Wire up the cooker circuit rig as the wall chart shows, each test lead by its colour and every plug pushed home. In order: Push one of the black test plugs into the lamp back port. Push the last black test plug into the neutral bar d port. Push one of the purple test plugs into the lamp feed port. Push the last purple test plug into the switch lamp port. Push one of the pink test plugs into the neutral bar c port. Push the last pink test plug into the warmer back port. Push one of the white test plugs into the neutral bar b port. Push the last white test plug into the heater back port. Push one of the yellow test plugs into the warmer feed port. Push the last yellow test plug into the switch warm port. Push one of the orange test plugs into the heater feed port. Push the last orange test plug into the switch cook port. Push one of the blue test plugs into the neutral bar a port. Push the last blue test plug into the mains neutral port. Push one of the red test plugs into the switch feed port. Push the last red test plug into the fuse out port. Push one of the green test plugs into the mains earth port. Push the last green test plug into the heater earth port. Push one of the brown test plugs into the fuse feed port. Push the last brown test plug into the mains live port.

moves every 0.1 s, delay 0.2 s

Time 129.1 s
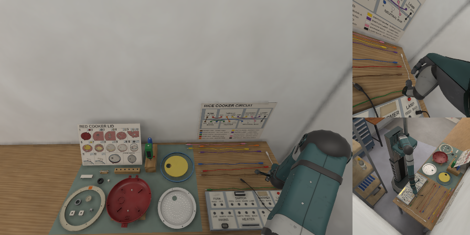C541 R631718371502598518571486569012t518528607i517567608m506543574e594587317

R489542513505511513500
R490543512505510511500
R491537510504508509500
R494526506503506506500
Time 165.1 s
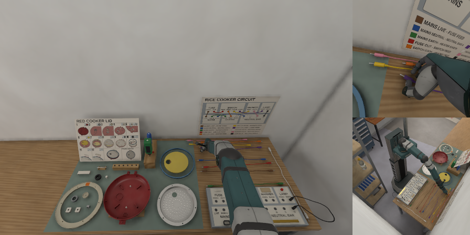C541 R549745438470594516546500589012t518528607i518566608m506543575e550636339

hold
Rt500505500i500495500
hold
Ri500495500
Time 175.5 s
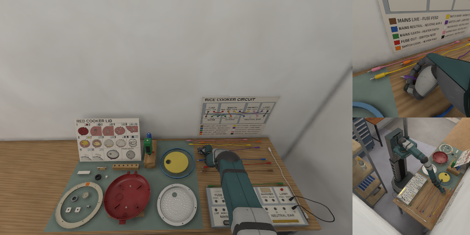C541 R546746437451572550571500570001t518534607i519555609m507545563e550638339

R502476496506496492500
R503475492509494489500
R504475491510493486500
R504475491510493485500
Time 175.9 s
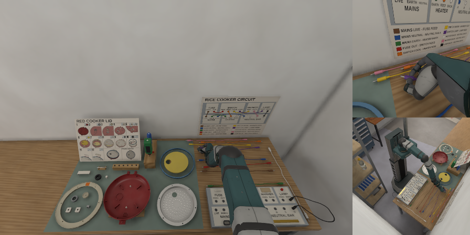C541 R547737435456573553567487573001t518534607i519555609m507545563e550629340

R504475491510494485500
R503475490511494485500
R503476490511495484500
R504476491511495484500
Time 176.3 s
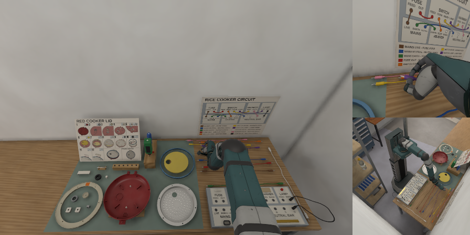C541 R549727431467573560554463575001t518534607i519555609m507545563e551621340

R504476491510496484500
R503476491510497484500
R503476490510497484500
R503476490510498484500
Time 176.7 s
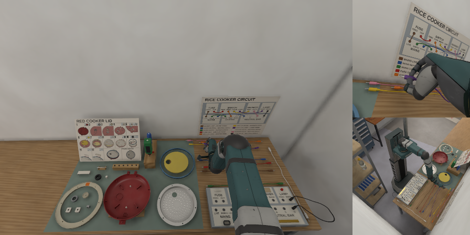C541 R551716427480570569538441571001t518534607i519555609m507545563e552615340

R504474489510499483500
R504473488510499483500
R505471488509500483500
R505470487509501482500
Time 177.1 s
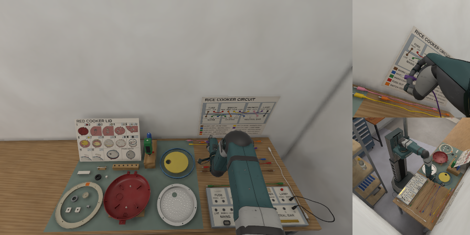C541 R554705423495562578520424562001t518534607i519555609m507545563e552609339

R505468486508501482500
R506467485508502482500
R507465485508502482500
R507465485507503482500
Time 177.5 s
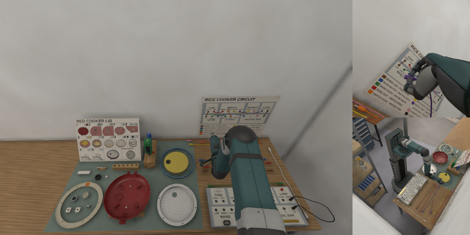C541 R557691417511552585499415552001t518534607i519555609m507545563e553601338

R507465485507504482500
R507465484507504483500
R507465484507505483500
R508465486507505482500
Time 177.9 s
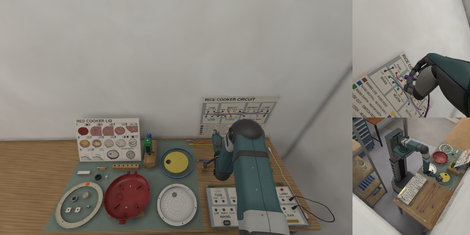C541 R560676411527538588479413544001t518534607i519555609m507545563e553592335

R511466490507506482500
R515468496506507483500
R523471505505509484500
R529472513504510484500
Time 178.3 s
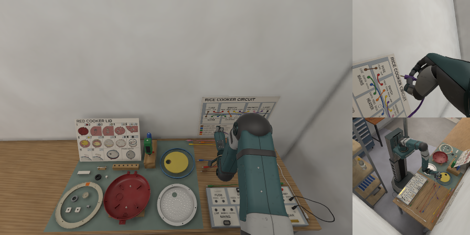C541 R565661406543522588461417539001t518534607i519555609m507545563e555584332

R532473517504511484500
R533475515503511485500
R539485504500512488500
R544497491498512492500
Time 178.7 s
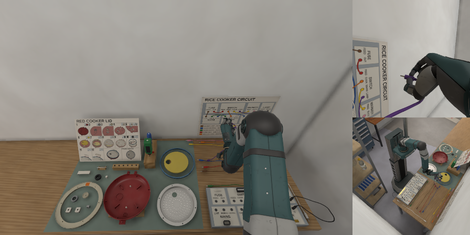C541 R578649412559505581449425542001t518534607i519555609m507545563e559580329

R546508480496511495500
R546514474495511498500
R546516471495511500500
R546517470494511500500
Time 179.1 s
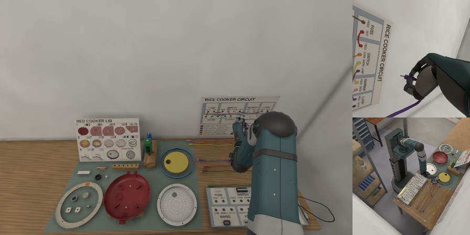C541 R597651405571503570451432554001t518534607i519555609m507545563e568580327

R545518470493511501500
R544521470492510501500
R541524469491510502500
R538527468489510503500t502522486i504479485m500500499
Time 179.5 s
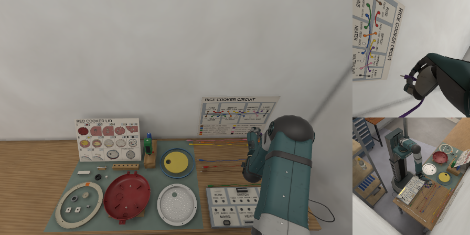C541 R615659392581510558460437567001t518534607i519555609m507545563e578581324

R534531468487509505500
R531533468486509507500
R528535468485508508500
R527536467485508508500
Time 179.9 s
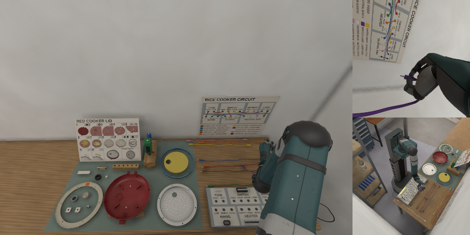C541 R629672379586524544473448581001t518534607i519555609m507545563e586583320

R527536467485508508500
R526536467484508508500
R525536467483507507500
R524535466482506505500t503523485i505478483
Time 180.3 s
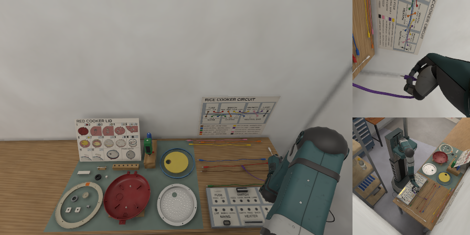C541 R640688365587542527488465593001t518534607i519555609m507545563e594584316

R523534467481505503500
R520533468482503502500
R515536474485502502500
R511538482489501501500
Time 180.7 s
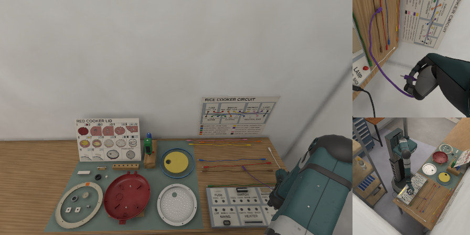C541 R649703351586551509496490599000t518534607i518555609m507545563e601588311

R506539490494501501500
R502536496
R500528499
R500520500
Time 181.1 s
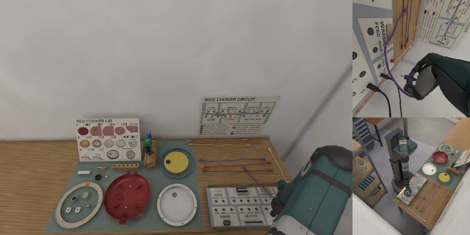C541 R652719345585552502497500600000t518534607i518555609m507545563e606600312

R500510500
hold
hold
hold
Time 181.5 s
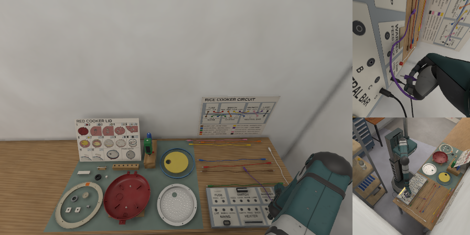C541 R652724345585552502497500600000t518534607i518555610m507545563e607605312

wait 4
R499505500500501502500
R499510500500502505500
R498512500500502507500
R498511500500502507500
R498509500500502506500
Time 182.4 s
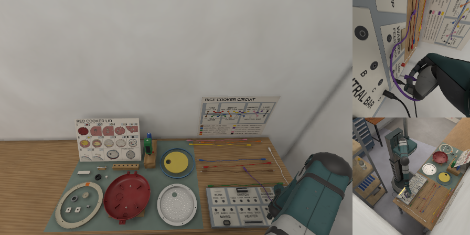C541 R651727345582557501499500600000t518534607i518555610m507545563e607606312

R499506500
R500504500500501502500
R500503500
R499503500
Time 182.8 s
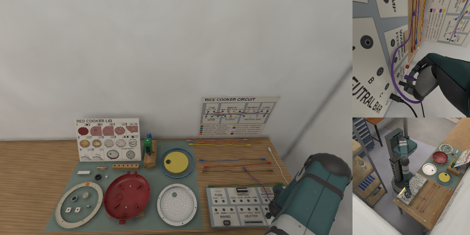C541 R651731345579562499501500600000t518534607i518555610m507545563e607607313

hold
R498501499
hold
R498501498
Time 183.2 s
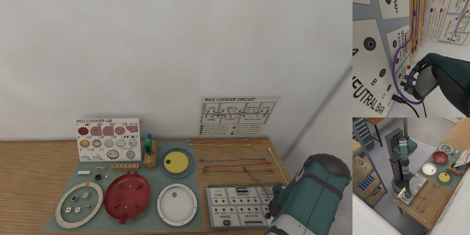C541 R651732345578562499502500600000t518534607i518555610m507545563e607608313

R498501498
R498501498
R498501499
R499502500
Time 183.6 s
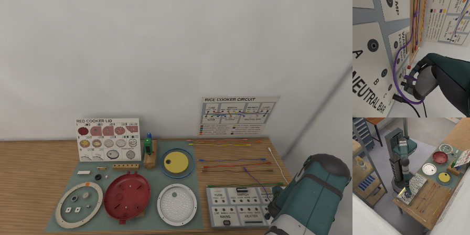C541 R650732344578562499502499600000t518534607i518555610m507545563e607608313

R500503500499500500500
R501503500
R501504501
R501504501500500500500
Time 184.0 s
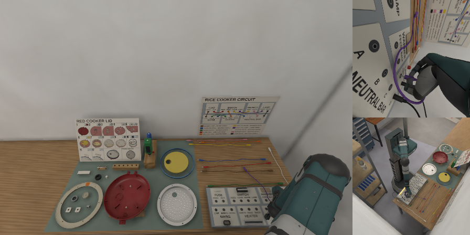C541 R650732345578562499501500600000t518535607i518555610m507545563e607608313

hold
hold
hold
hold
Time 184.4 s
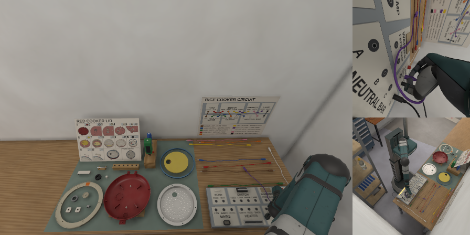C541 R650732345578562499501500600000t518535607i518555610m507545563e607608313

R501497500
R501490501
R502486501
R500486500
R500492499
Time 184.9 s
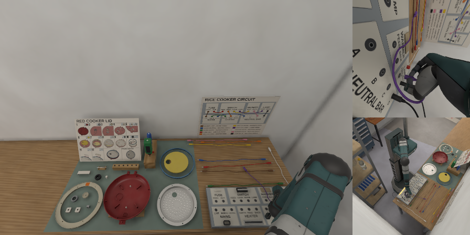C541 R650729345578562499501500600000t518535607i518555610m507545563e607604312

R500497500
hold
hold
hold
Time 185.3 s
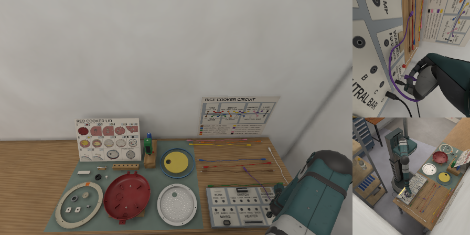C541 R650726345578562499501500600000t518535607i518555610m507545563e606602312

R501505500500499497500
R502510501500498495500
R502511501500498495500
R501508500500499496500
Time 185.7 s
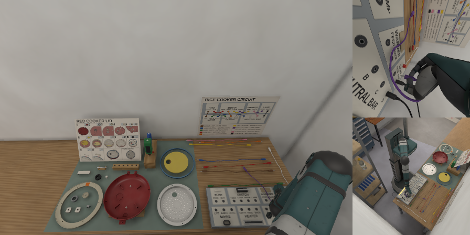C541 R651728345581559500500500600000t518535607i518555610m507545563e607606313

R500506499
R500504500
R499503500
hold
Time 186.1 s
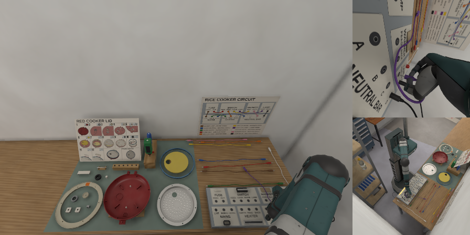C541 R651731345583556501499500600000t518535607i518555610m507545563e607610313

R498501499
R498501499
R498501499
R498501499500500500500
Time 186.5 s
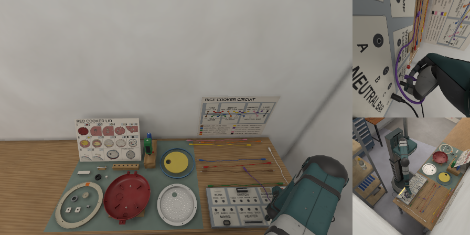C541 R651731345583556501499500600000t518535607i518555610m507545563e607610313

R497501498
hold
R499502499
hold
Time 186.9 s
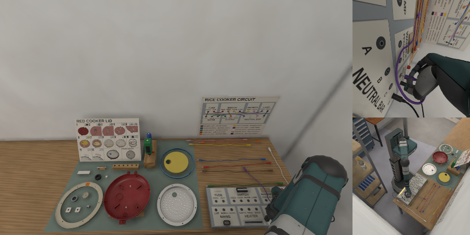C541 R650732344583556501499499600000t518535607i518555610m507545563e607610313

R501503500
hold
R501503500
R500503500
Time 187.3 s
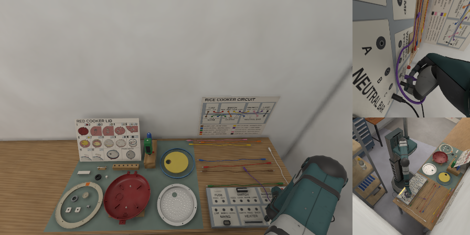C541 R650732345583556501499499600000t518535607i518555610m507545563e608611313

hold
hold
hold
R500501498499502506500
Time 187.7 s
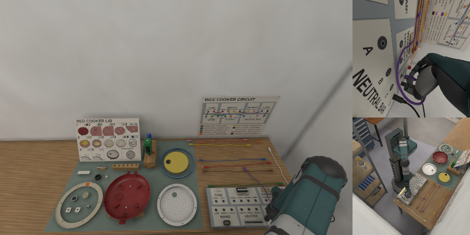C541 R650732345583556501499500600000t518535607i518555610m507545563e607611313

R500503497499504510500
R499505496500504508500
R497507496
R497509497
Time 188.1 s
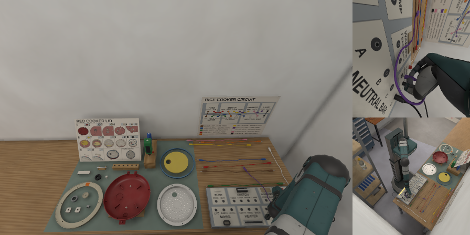C541 R651733344577563498503499600000t518535607i518555610m507545563e608609313

R497510497
R497510497
R498509497
hold
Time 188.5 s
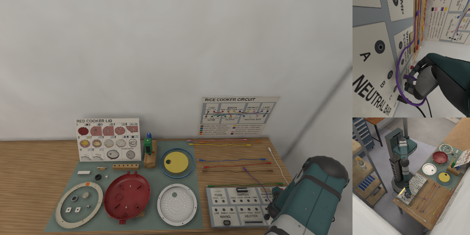C541 R650735344577564498503499600000t517536607i518556610m507545563e608611313

R498503497
R498502497t504521486i506477481
R498500498
R498499498
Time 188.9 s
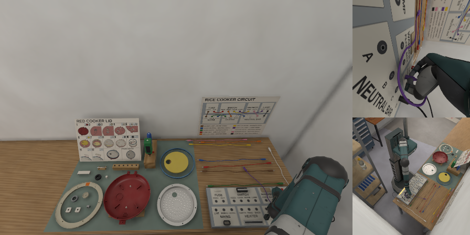C541 R650735344577564498503499600000t517536607i518556610m507545563e608611313

hold
R498498498
hold
hold
hold
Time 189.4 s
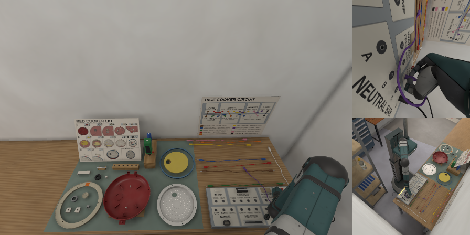C541 R650735344577564498503499600000t517535607i518556610m507545563e607610312

R498499498t502511494i503487492
R498500498t499500500i500499500
Rt500498500i500502500
Rt500495500i500504500
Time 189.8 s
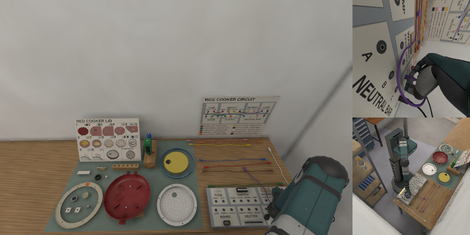C541 R650735344577564498503499600000t517535607i518556611m507545563e608611313

Rt500490500i499511498m500499503
R499499500t500493500i499512497m500499507
R492495500500499500500t500497499i499507497m500499509
R485490500500498500500i500501498
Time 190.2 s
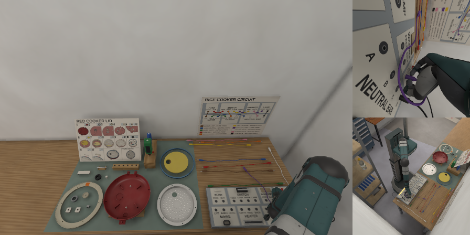C541 R650735344577564498503500600013t517527607i517566609m507544566e608610313

R484479500500498500500i500498500m499500505
R488468501500498500500i500498500
R493461500m500500502
R498457500
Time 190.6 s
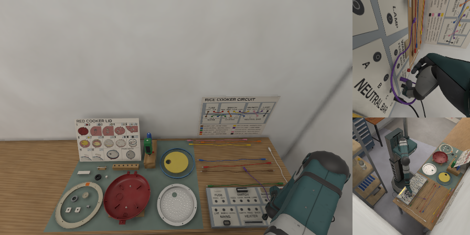C541 R644727344577564500500500600013t517528606i517567608m506543573e605602314

R499454501500501501500
R499454503502502503500
R496462507505504508500
R493473511507506512500
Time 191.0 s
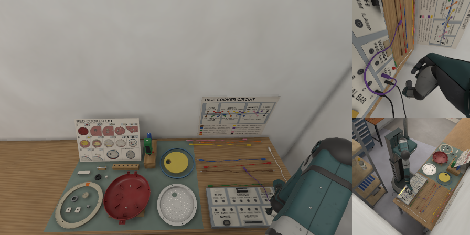C541 R643708345575566501501498600012t517528606i517566608m506543574e600583310

R491486514508507514500
R491496515509508515500
R491500515509509515500
R491501515508509515500
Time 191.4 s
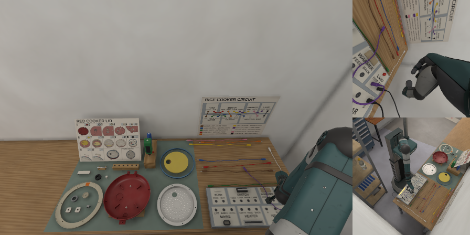C541 R639702350562579502512488599012t517528606i517566608m506543574e595575308

R490501516508509514500
R490501516508509514500
R490501515507509514500
R490501515507510515500
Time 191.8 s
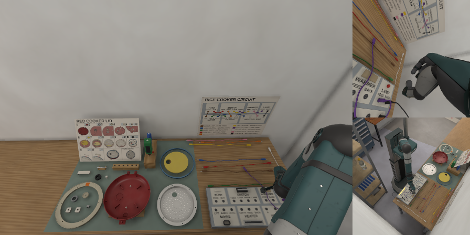C541 R635703356544589505528481594012t517528606i517566608m506543574e592574309

R490501515507510515500
R490501515507510514500
R490501515507510514500
R490501515507511514500
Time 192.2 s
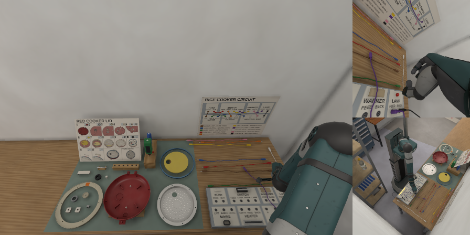C541 R630703362526596509545480587012t517528606i517566608m506543574e590574311

R490502514506511514500
R489504514506511514500
R489509515505511514500
R490517515505511514500
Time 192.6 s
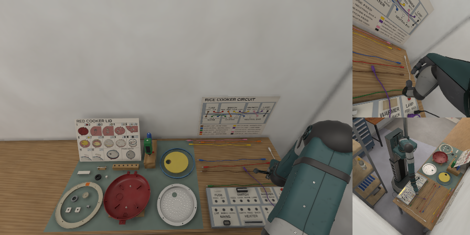C541 R625704369508598516562483576012t517528606i517566608m506543574e589574313

R490528515505512514500
R490538514505512514500
R491543513505511512500
R492542511504510510500
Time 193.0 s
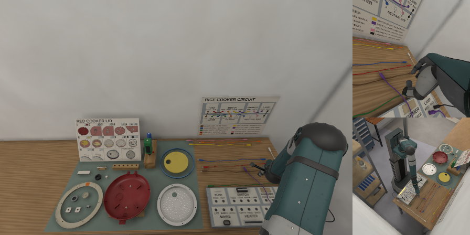C541 R620715375490597523577493564012t517528606i517566608m506543574e589584319

R494531508503507508500
R496520505502505505500
R498509502
hold
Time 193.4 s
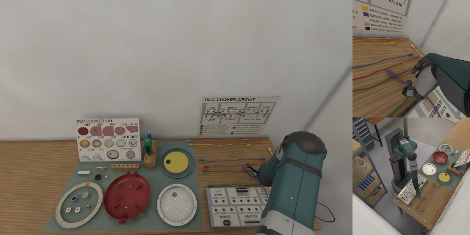C541 R617729379482594528584500554012t517528606i517566608m506543574e590596324

hold
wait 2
R498506508503502502500
R496513517507505503500
R494520526511507505500
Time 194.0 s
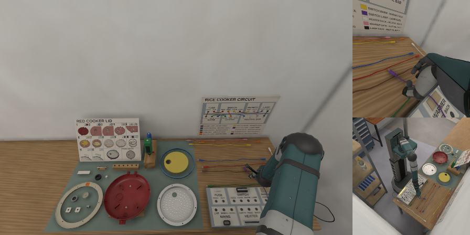C541 R617730380482594529584500554012t517528606i517566608m506543574e590598325

R493523531512508507500
R493525528511507507500
R495525520509506505500
R497520510
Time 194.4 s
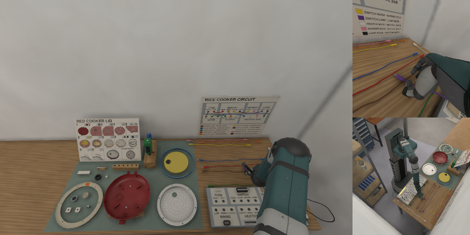C541 R614738391478587544589500545012t517528606i517566608m506543574e588612329

R500514503502501501500
hold
R501502500
hold
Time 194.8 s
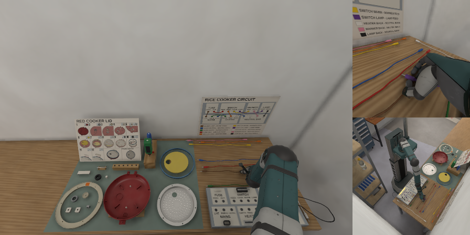C541 R613745395477583550591501541012t517528606i517566608m506543574e587620330

Rt501504500i501495500
hold
Ri501495500
Rt500503500i500495500
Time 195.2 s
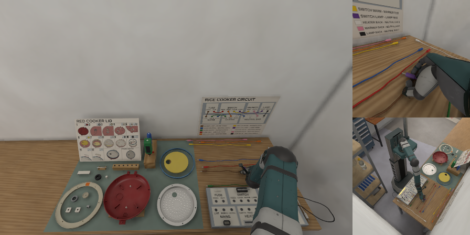C541 R613745395477583551591500541010t517529606i518564608m507543574e587620330

Ri500495500
Rt500498500i501495500
Rt500496500i501495500
Ri501495500
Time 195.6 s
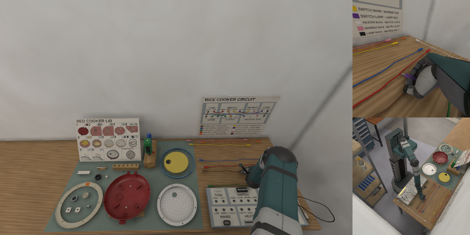C541 R614745395477583551591500541003t518533606i518558608m507543574e587620330

Ri500495500
Rt500503500i500499499m500500499
Rt500504499m500500497
Rt500504499i500499499
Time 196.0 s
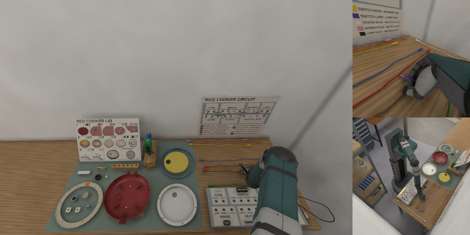C541 R614745395477583551591500541004t518529606i519553608m507543574e587620330

Ri500498499m500500497
Rm500500497
R500500500502501500500
R500500500504503501500
